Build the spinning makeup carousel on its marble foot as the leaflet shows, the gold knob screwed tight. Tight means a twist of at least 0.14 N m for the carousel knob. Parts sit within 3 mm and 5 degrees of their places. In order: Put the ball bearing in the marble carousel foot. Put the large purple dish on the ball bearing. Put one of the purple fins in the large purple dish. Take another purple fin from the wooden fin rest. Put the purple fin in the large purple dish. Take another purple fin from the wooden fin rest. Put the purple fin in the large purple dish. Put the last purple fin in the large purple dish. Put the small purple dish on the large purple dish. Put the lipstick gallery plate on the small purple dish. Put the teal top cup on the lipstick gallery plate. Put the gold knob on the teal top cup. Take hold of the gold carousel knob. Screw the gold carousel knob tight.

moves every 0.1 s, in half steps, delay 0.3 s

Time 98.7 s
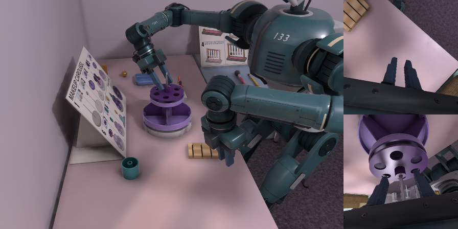C534 R495624490549582471550501586053e505583571 L533630390522596518564500423017e589573357

R448522594511520512500 L398538546528432491500
R451528594511520512500e533496545 L397538544527432494500
R451528594511520512500 L396538542528434498500
R449526596511520512500 L393538542528432502500
R449526596512520511500 L392538540528432505500
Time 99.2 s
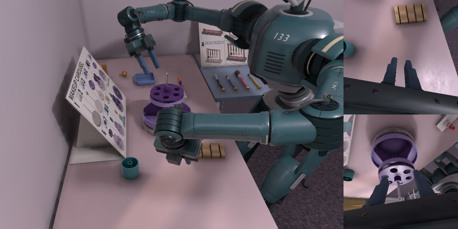C534 R481621510538588470562500579053e512581582 L506641403513585551597499476017e571584366

R451526594513520513500 L396534535527436508500e481540522
R451528594513522513500 L410528528521444510500
R450528597512522511500 L429522520516454509500
R451526594514520510500 L460510508510474508500
R451524594516520509500 L486504500
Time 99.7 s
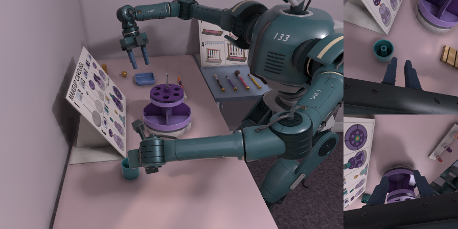C534 R467629537522594474576500565053e519582590 L478652414475569568593499536017e564596373

R450526597516520509500
R452526596516520509500
R452524596516522509500
R452524593516520509500e484496484 Le500502500
R452524593515520507500
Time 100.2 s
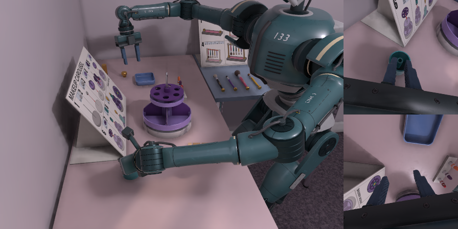C534 R453636563509598483587500549053e520584591 L470654416462564567587500550017e564599374

R452522593516520506500
R460520576513516505500
R466514557511512505500
R481508532507508503500
hold
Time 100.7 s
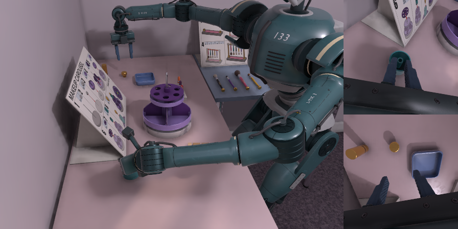C534 R440643590502600496595499530053e513584583 L470654416462564567587500550017e564599374

hold
hold
hold
hold
hold
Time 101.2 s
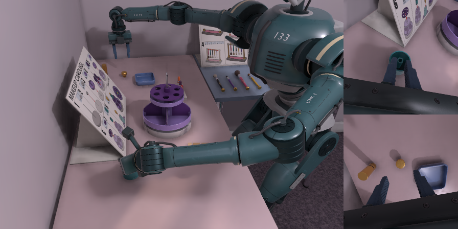C534 R437644596500600500597500526053e510585579 L470654416462564567587500550017e564599374

R499500498
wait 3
L500500500500500500540
L500500500500500500540
L500500500500500500540
L500500500500500500540
L500500500500500500540
L500500500500500500533
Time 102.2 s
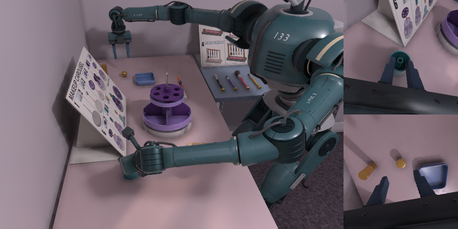C534 R437644595500600500597500526053e510585579 L470654416462564567587500550033e564599374

hold
hold
hold
hold
L496506505
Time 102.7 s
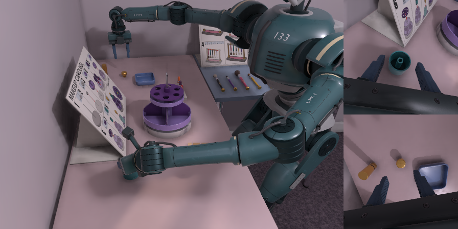C534 R437644595500600500597500526053e510585579 L470654416462564567587500550076e564599374

L492520513
L488534521
L487542523
L489540520
L492532513
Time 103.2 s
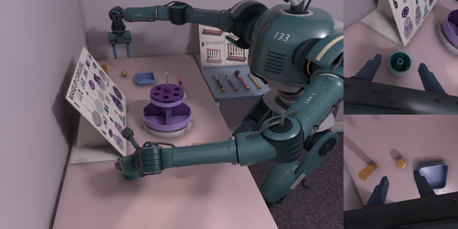C534 R437644595500600500597500526053e510585579 L469657418462564567587500550079e562602377

L496520505
L498510501
hold
hold
hold
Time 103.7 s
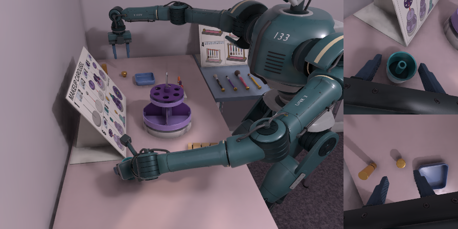C534 R437644595500600500597500526053e510585579 L467665421462564567587500550079e560606381

L500500500500500500460
L500500500500500500460
L500500500500500500460
L500500500500500500460
L500500500500500500460
L500500500500500500490
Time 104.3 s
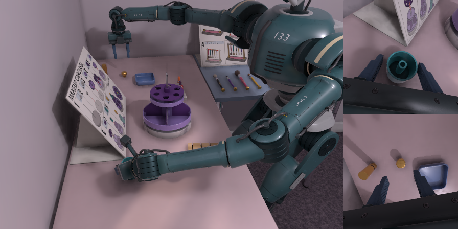C534 R437644595500600500597500526053e510585579 L467666421462564567587500550063e559606382

L500484500500500500490
L501456502500500500490
L505430511500502500500
L511414526500508500500
L517410546500514500500
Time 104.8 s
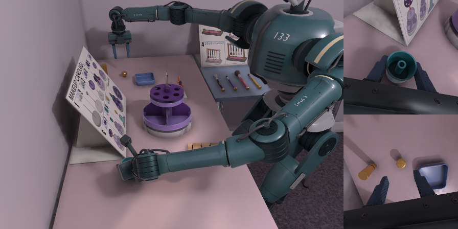C534 R437644595500600500597500526053e510585579 L467663422462564567587500550054e560604380

L524418563500520500500e495446493
L528424573500522500500e491454501
L528428576500522500500e488460508
L528428576500522500500
L529430577500522500500
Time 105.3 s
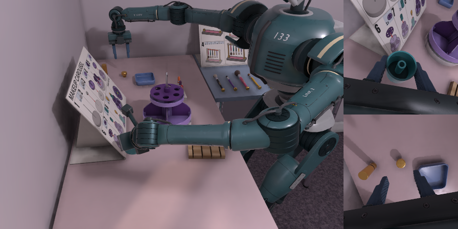C534 R437644595500600500597500526053e510585579 L472641433469564570592500540054e560590376

L529430574500522500500
L529428574502524499500
L529428574502524499500
L528428576500522500500
L526436570500520500500
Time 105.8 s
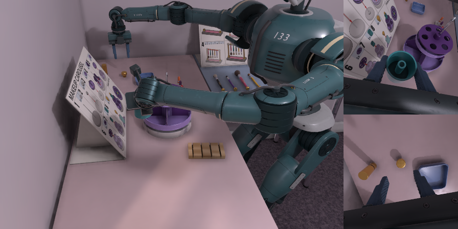C534 R437644595500600500597500526053e510585579 L479621454485564575598500520054e555580381

L521448556500516500500
L514466534500510500500
L506484515
hold
hold
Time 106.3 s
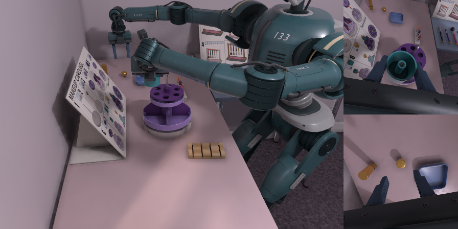C534 R437644595500600500597500526053e510585579 L486604472499565576600500501054e550573390

hold
hold
L512500521
L526502545e499488506
L537504564e495482513
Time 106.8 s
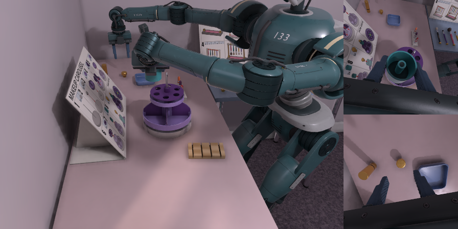C534 R437644595500600500597500526053e510585579 L487603473499564576600500501054e550573390

L540504572
L535508566
L527508547
L515504526
hold
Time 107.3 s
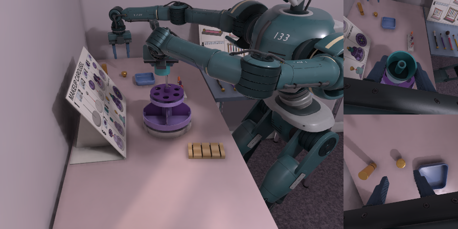C534 R437644595500600500597500526053e510585579 L495605489499565576600500501054e549570393

hold
hold
L499508498
L499516498
L500520500
L500518500
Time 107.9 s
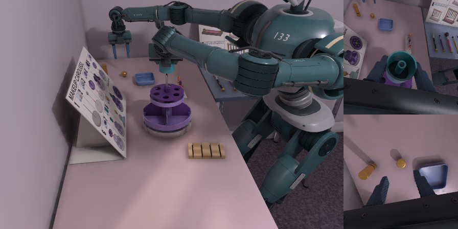C534 R437644595500600500597500526053e510585579 L497606492499564576600500501054e548570394

L500518500
L500516500
L500508500
hold
hold
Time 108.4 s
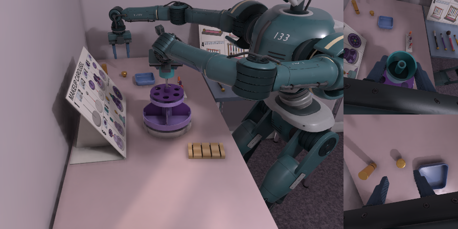C534 R437644595500600500597500526053e510585579 L497611492499564576600500501054e548572394

L499520498
L499538498
L500544500
L500542500
L500532500
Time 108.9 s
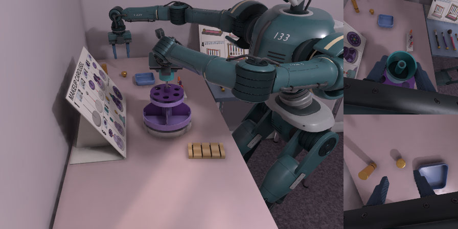C534 R437644595500600500597500526053e510585579 L497615492500564576600500501054e548575394

L500520500
L500510500
hold
L500502500
hold
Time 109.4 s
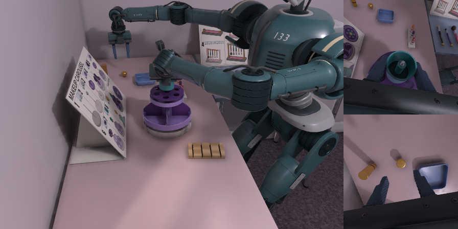C534 R437644595500600500597500526053e510585579 L497623492499564577600500501054e548579394

L500502500500500500515
hold
hold
hold
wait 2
L501496497
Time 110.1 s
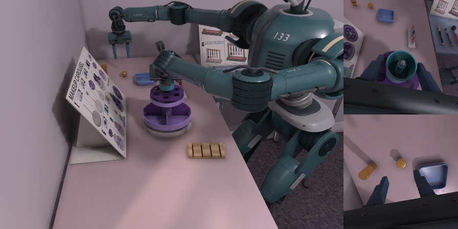C534 R437644595500600500597500526053e510585579 L497623492499564577600500501069e548579394

L501480480
L501462458
L504452439
L510452426e535472449
L520474413
L533502407
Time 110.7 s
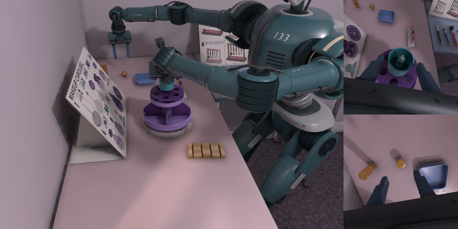C534 R437644595500600500597500526053e510585579 L498616484499564577600500501069e551576388

L538518404
L540520402
L542520406
L541522404e569508448
L539522405e570506454
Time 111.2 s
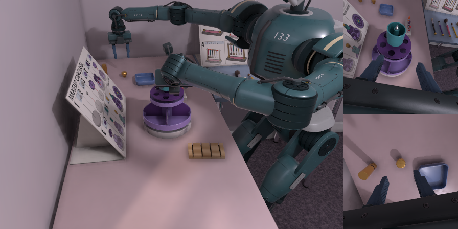C534 R437644595500600500597500526053e510585579 L506615458499564577600500501069e566577370

L541520404e571512459
L541520404e570514464
L541520404
L541522404
L539520405
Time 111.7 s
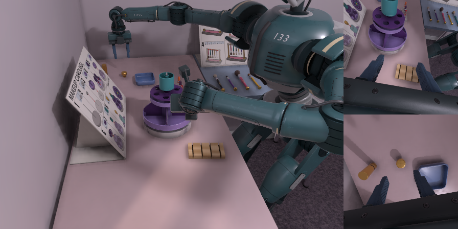C534 R437644595500600500597500526053e510585579 L517621431499564577600501501069e586580357

L539522405
L539520405
L540522402
L541520404e542500493
L541520404e538496496
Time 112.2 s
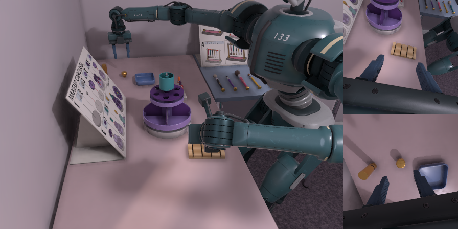C534 R437644595500600500597500526053e510585579 L529627405499564577600500501069e604584352

L538520406
L532518422
L525514441
L513506469
L503502491
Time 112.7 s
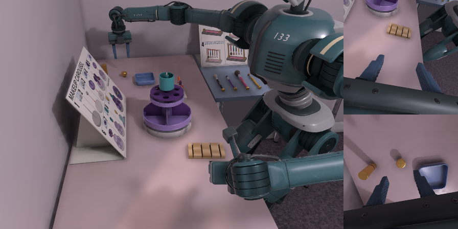C534 R437644595500600500597500526053e510585579 L539632380499564577600500501069e613585351

hold
hold
L500502500
R500510500e500508500 L500510500e500508500
R500526500e500524500 L500526500e500524500
R500540500e500538500 L498540501e500536500
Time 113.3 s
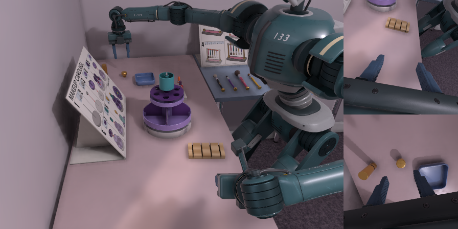C534 R437644595500600500597500526053e510585579 L541633376499564577600500501069e614585351

R500546500e500542500 L500546500e500542500
R500544500e500544500 L500542500e502544499
R499532498e501538502 L500532500e503538501
R500516500 L500516500e503520501
hold
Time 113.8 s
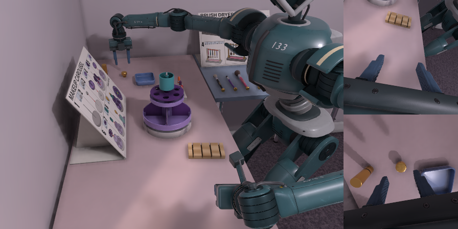C534 R437655595500600500597500526053e510595579 L541643376499564577600500501069e614595351

hold
hold
hold
R502528499
R503554501
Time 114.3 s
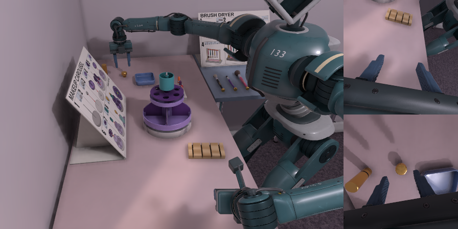C534 R437657595500600500597500526053e510597579 L541645376499564577600500501069e614597351

R501558502
R501546502
R500526500
R500508500501498502500
hold
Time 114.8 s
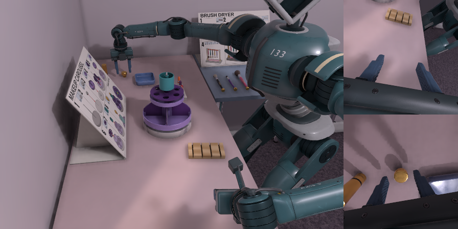C534 R437668595500600500597500526053e509602577 L541645376499564577600500501069e614597351

hold
hold
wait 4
R499500503500500500460
R498500501500500500460
R499502498500500500460
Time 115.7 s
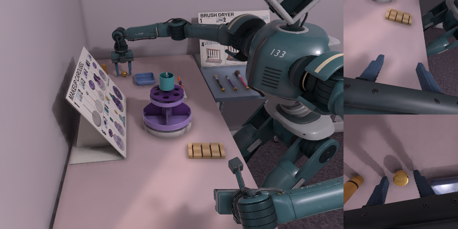C534 R437669595499600500596500527053e510603578 L541645376499564577600500501069e614597351

R502502499500500500462
hold
hold
R500484500
R502454499
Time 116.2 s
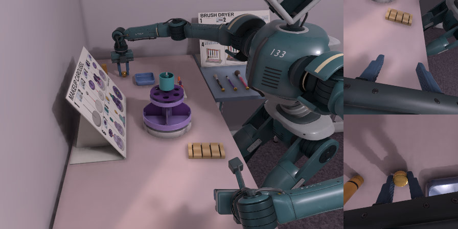C534 R437669595499600500596501527028e510603578 L541645376499564577600500501069e614597351

R510428490500494500500
R524414474499482498500
R538414460499470498500
R550424446499460498500
R556434437499454498500
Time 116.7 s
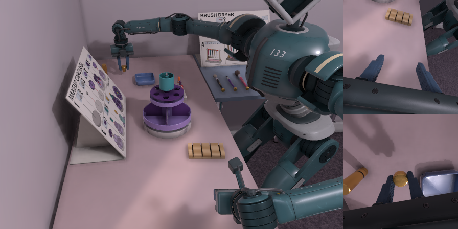C534 R440655593499600500594500533028e515596585 L541645376499564577600500501069e614597351

R559436430499452498500
R558438429499450498500
R557440427498450497500
R556444423499448496500
R554446419499446498500
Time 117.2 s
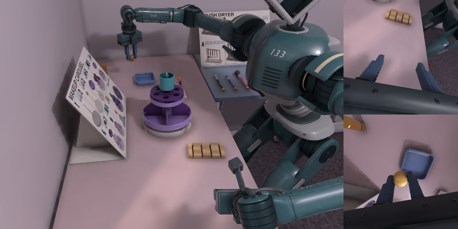C534 R455636576499600501572501569028e527593596 L541645376499564577600500501069e614597351

R554448417499446498500
R553452415498446497500
R550456410498444497500
R549458406499442498500e475476478
R549462406499442498500
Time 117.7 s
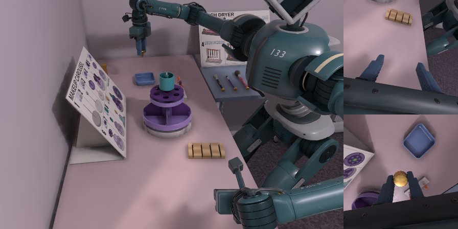C534 R470621554499600501530500595028e527591596 L541645376499564577600500501069e614597351

R546464405499442498500
R543470403499442498500
R542474398499440498500
R541478397499440498500e458466442
R537482399499442498500e463456438
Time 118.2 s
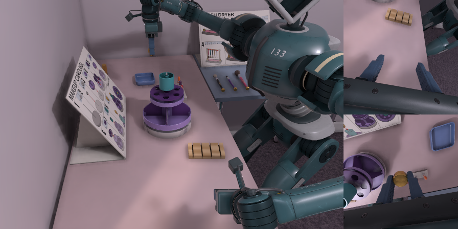C534 R484611529499600500476499597028e519585588 L541645376499564577600500501069e614597351

R535484399499442498500e462462431
R532490395499440498500e460472421
R526494404499446498500
R522496422500458500500
R515498448500472500500
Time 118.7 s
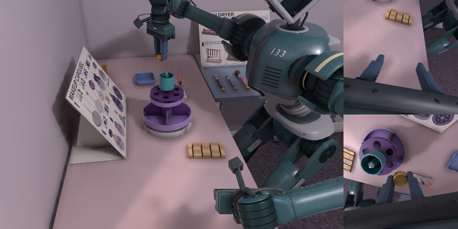C534 R494606500500600500427500568028e507575570 L541645376499564577600500501069e614597351

R509500477
R501500497
hold
hold
R500504500500488500500
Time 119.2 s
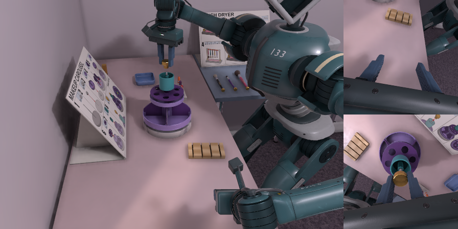C534 R498606489500600501413500550028e503574559 L541645376499564577600500501069e614597351

R500510500500478500500
R499516503500470500500
R499516503500468500500
R501514502499476498500
R501514502499486498500
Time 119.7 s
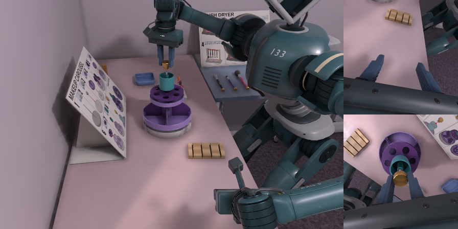C534 R497608489500600500407500537028e503575560 L541645376499564577600500501069e614597351

R500516500500494500500
R500518500
hold
R498504501
R497502499500500500500e502494503
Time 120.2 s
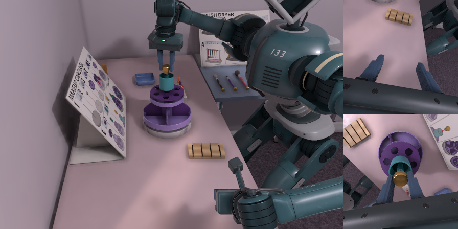C534 R498612489500600500403500525028e502578560 L541645376499564577600500501069e614597351

hold
hold
R497502499500546500500
R497502499499594503500
R497502499499610503500e506484505
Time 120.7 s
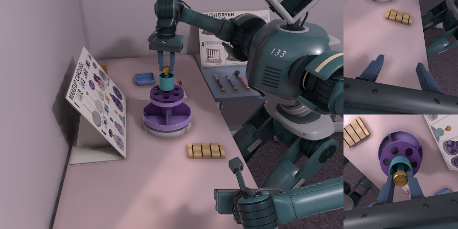C534 R498612489500600500403500525028e503577561 L541645376499564577600500501069e614597351

R496502501499612503500
R496502501501612502500
R494502502501612502500e507484503
R494502502501614504500
R495502503502614503500
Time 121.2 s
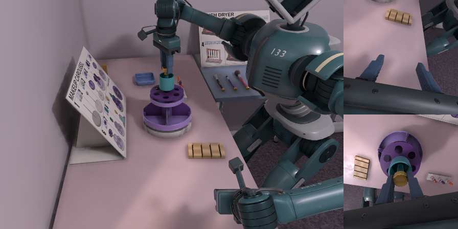C534 R498612489501600500465501594028e504575562 L541645376499564577600500501069e614597351

R495502503502614503500e507482503
R495502503501614502500
R493502505501614502500
R495502506502614503500e509482506
R495502506502612503500e509478503
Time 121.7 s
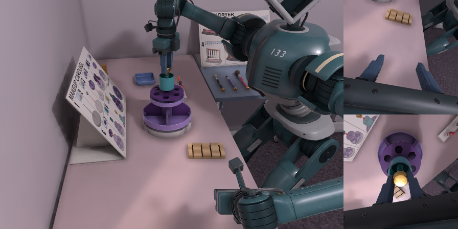C534 R498612488501600499564500577028e506570562 L541645376499564577600500501069e614597351

R495502506502612503500e508480502
R496502508502612503500e508482502
R497502507502614503500e511482505
R497502507502612503500
R497502507504612502500
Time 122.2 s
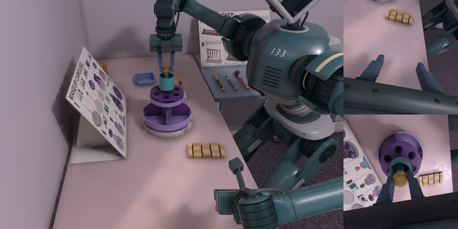C534 R498612488501600499598499481028e508565563 L541645376499564577600500501069e614597351

R497502507504612502500e512476499
R497500507504612502500
R499500506504614502500
R499500506504612502500
R499500506504610502500e514474495
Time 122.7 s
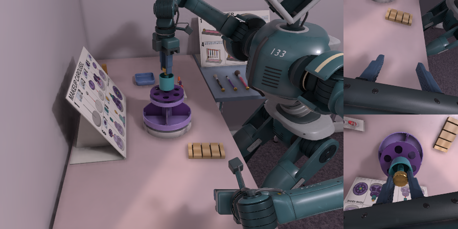C534 R498612488501600498532498405028e510561563 L541645376499564577600500501069e614597351

R499500506504614502500
R499500506503612501500
R499500506503612501500e515472494
R498500504503612501500
R498500504501604502500
